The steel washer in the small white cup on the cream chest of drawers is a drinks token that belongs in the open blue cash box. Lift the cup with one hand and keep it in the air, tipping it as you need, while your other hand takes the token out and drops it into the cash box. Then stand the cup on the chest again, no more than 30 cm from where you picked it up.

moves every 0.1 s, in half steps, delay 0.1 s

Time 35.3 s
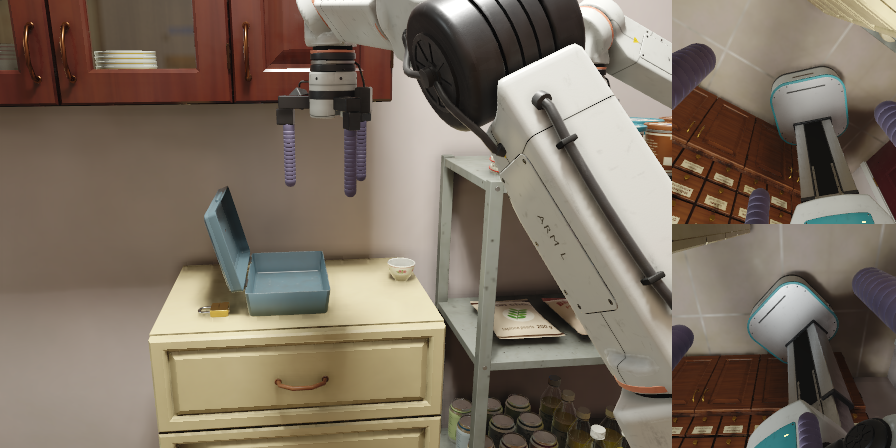C515 R605554491500600500564500577116e691536496 L501548455500600500564500577116e533500363

R501498496 L501498496
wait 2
R498500496501498498500
R493500495500496497500
R490500493500494497500
R489502492501494496500e488482496
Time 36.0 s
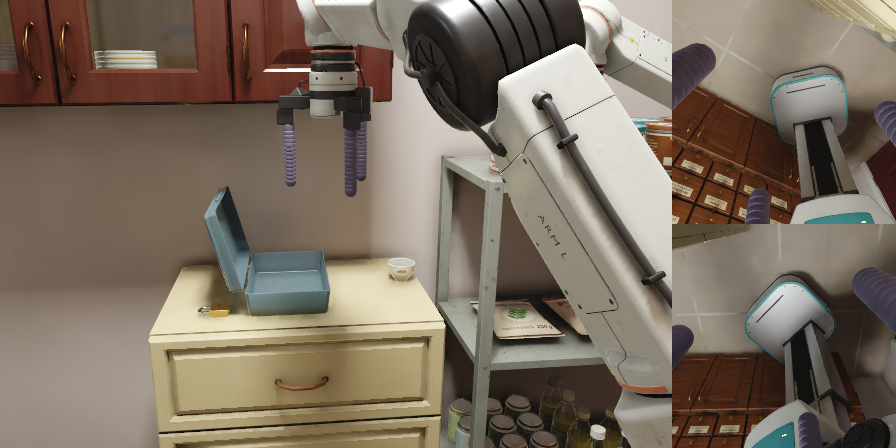C515 R603555491502600500561499579116e690535496 L501548455500600500564500577116e533500363

R490504490501494496500e487478494
R488504489499492494500e483478496
R485506490500490493500e481478496
R483508490499490492500e476474495
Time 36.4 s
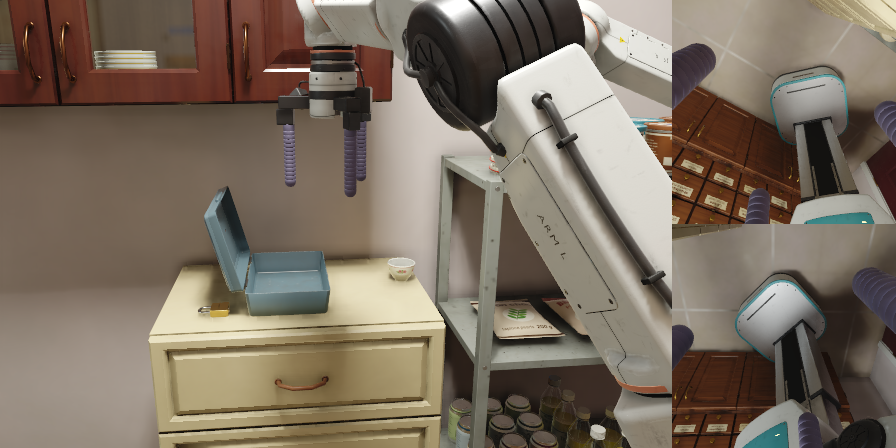C515 R601556489507600500556497583116e687530495 L501548455500600500564500577116e533500363

R481508489499490492500e475472494
R479510488499488492500e474470491
R478512487499488492500e473470490
R478512487499488492500e469468488
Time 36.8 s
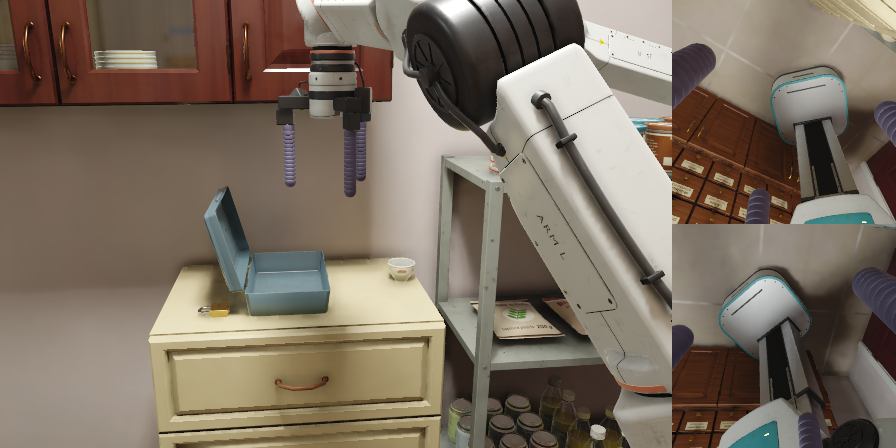C515 R596559487514599499549494587116e681523493 L501548455500600500564500577116e533500363

R476514485497488490500e468466487
R476516485496488492500e463466486
R474518484496488492500e462466485
R474520484496488492500e460466481
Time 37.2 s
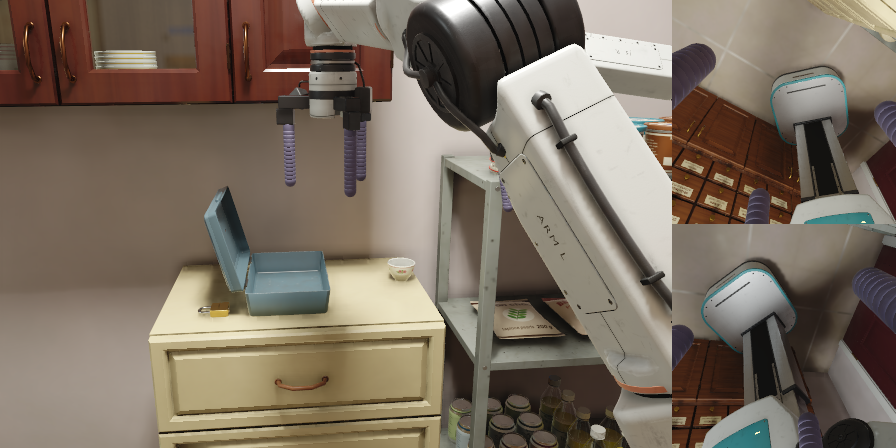C515 R590563485521598498540493592116e674516489 L501548455500600500564500577116e533500363

R473520486497488490500e458464480
R473520486496490492500e455464478
R473524486496490492500e456466476
R475526487496490492500e454468475
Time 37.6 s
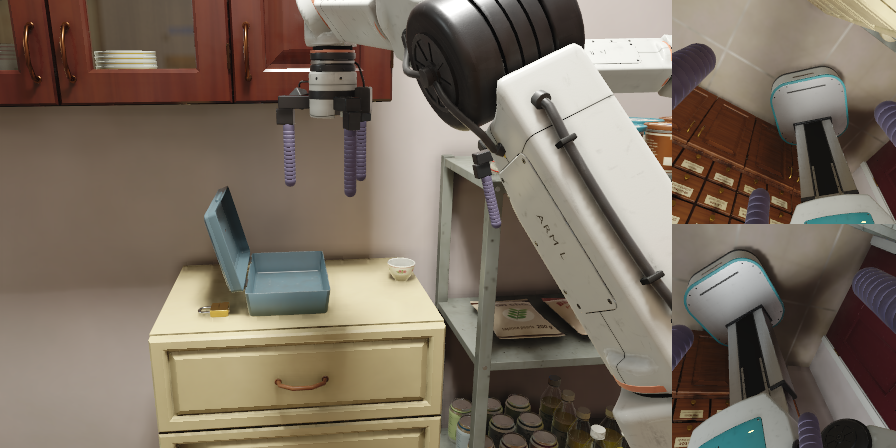C515 R584568482528596497531494595116e665508484 L501548455500600500564500577116e533500363

R475524487496492495500e452468471
R474524489496494495500e452470471
R475526490496494495500e449472468
R474528491498496496500e448474466
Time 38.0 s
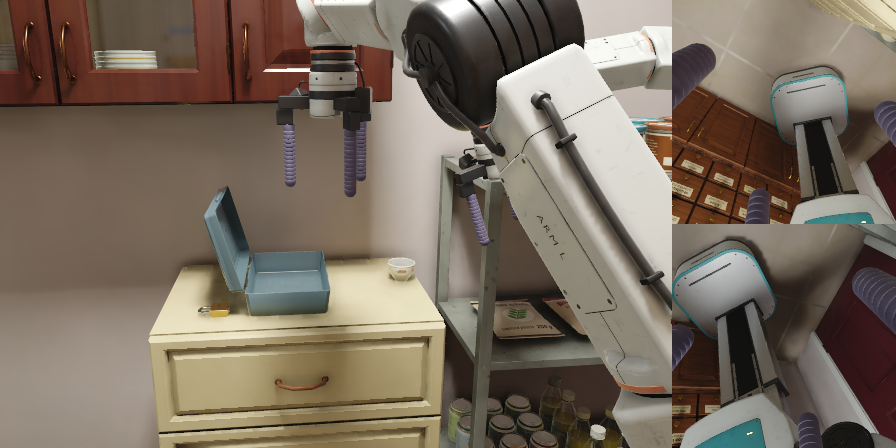C515 R578574481533594495526496597116e655501477 L501548455500600500564500577116e533500363

R475526494498496499500e450476464
R475526494498496499500e450478464
R476526495498498499500e448482463
R477526498e448484463
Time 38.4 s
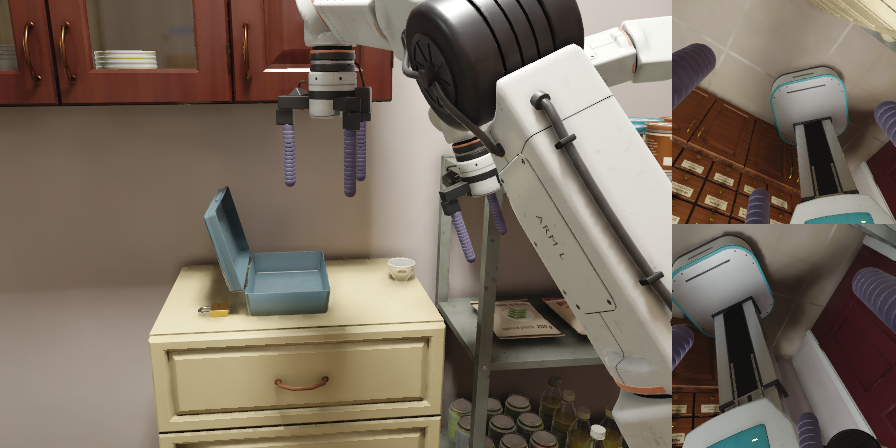C515 R573581480536593495523497597116e644496468 L501548455500600500564500577116e533500363

R476524503502500501500e451486462
R476524503e451488462
R478522504503500502500e451490462
R478520507505500503500e453492462
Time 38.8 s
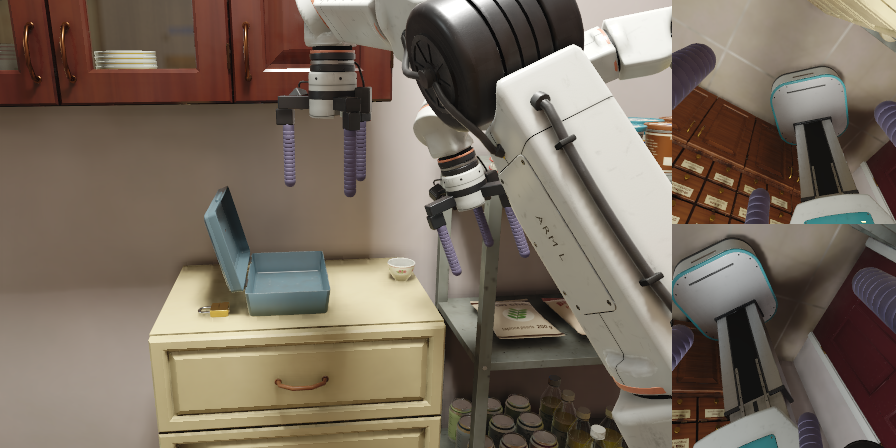C515 R567587481535593496523496597116e634492459 L500548455500600500564500577116e533500363

R477518508505500503500e455496463
R477516511507500505500e455498463
R479516512507500505500e458498463
R479514512507500505500e460500467
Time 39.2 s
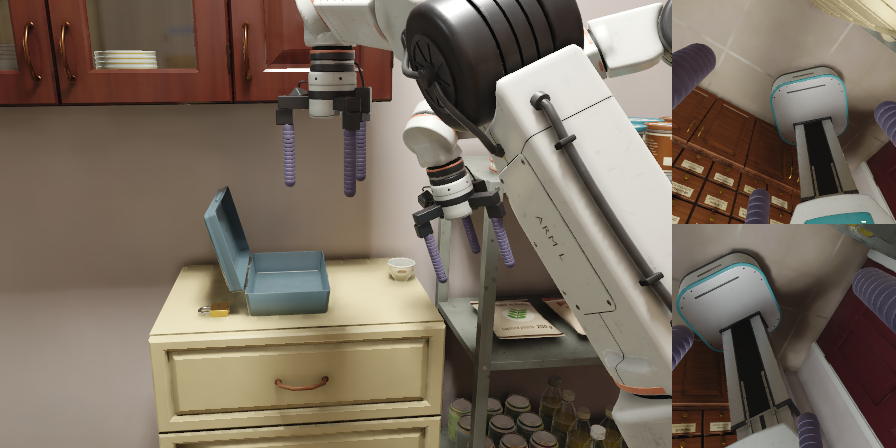C515 R562591484533594499524492597116e626491450 L500548455500600500564500577116e533500363

R479512512507500505500e462502468
R481508513507500507500e466504468
R482506514508500506500e469504471
R482504514508500506500e468506472
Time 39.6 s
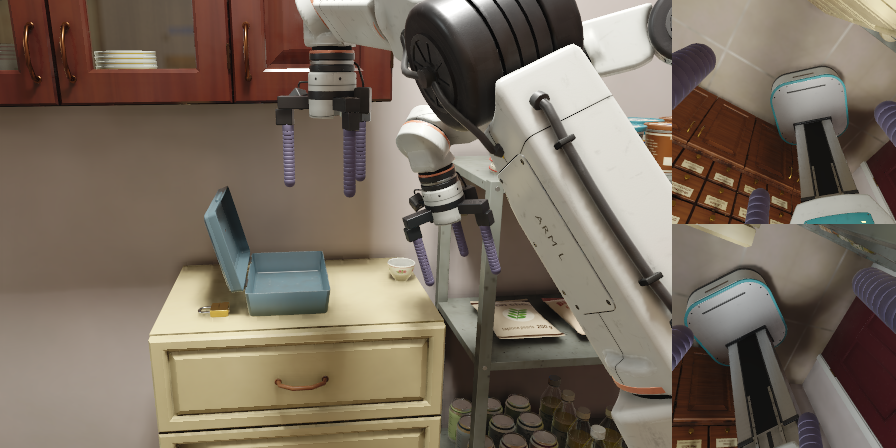C515 R557593487529596504524488596116e619491443 L500548455500600500564500577116e533500363

R484504513507498505500e471506475
R486504512507498505500e473508479
R487502511507500505500e477506481
R490500510507500505500e478506482
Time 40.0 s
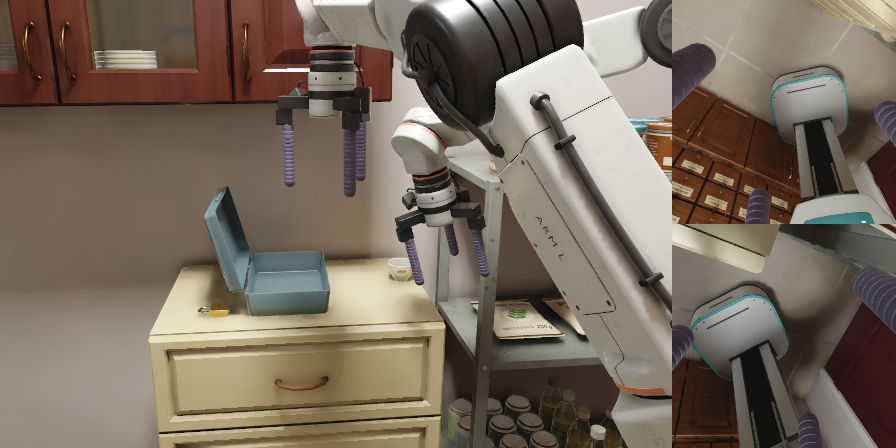C515 R554594491526596509524484596116e614492437 L500548455500600500564500577116e533500363

R490498510507500505500e480506486
R491498509505500503500e483508490
R494498505503500502500e484506491
R496500502503500502500
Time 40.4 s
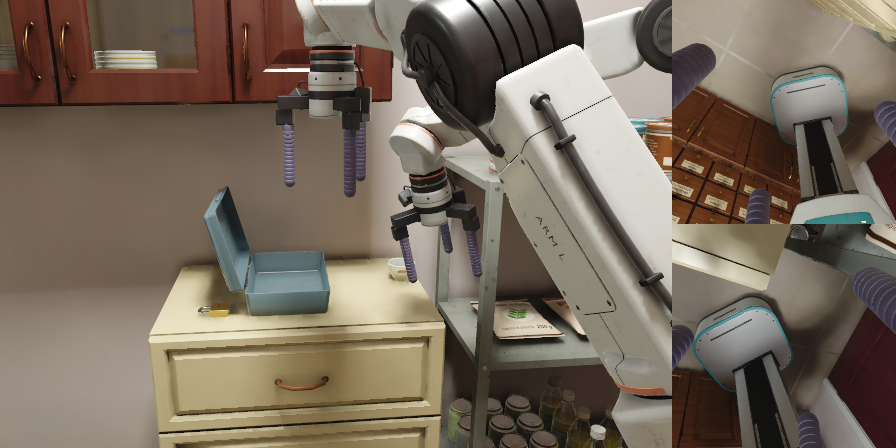C515 R551594493524596512525482595116e611493433 L500548455500600500564500577116e533500363

R498498503
hold
hold
hold
hold
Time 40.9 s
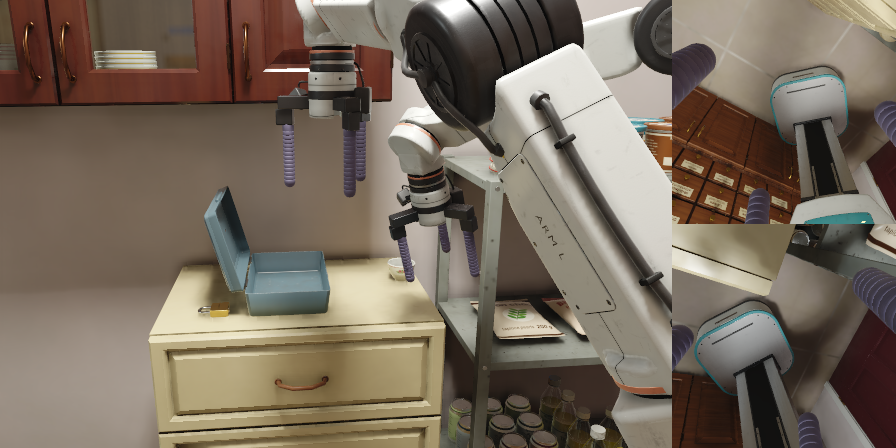C515 R551594493523596513525481595116e611493433 L500548455500600500564500577116e533500363

R502498497
R503498495
hold
hold
R500500507500500500482 L494502498502500501460
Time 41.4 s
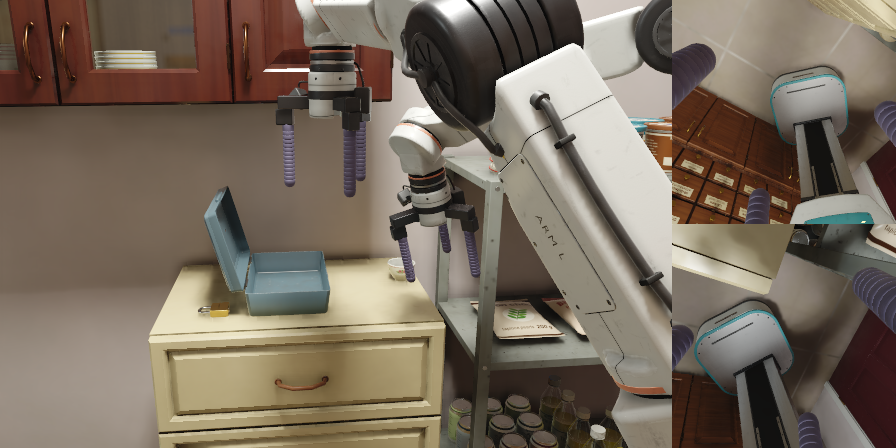C515 R551594493523596513525481595116e611493433 L500548455500600500564500577116e533500363

R498502520e494508533 L486506500502498504460
R492508539502500501500e500512562 L472512502503496507460
R488512555e503518578 L460518504503494507460
R486520568504498505500 L448522504503490510460
